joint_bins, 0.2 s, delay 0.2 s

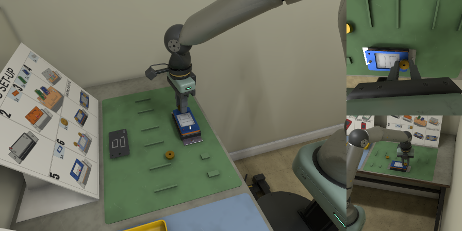R joints 36 22 2 99 0 59 139, 457 -286 50, 0 0 -100, 13 -99 0, 24. Torso joints 403. Camera 596 238 498, -15 -73 -67, -97 26 -6

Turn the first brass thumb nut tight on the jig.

121 128 119 128 132 128 165 33 128
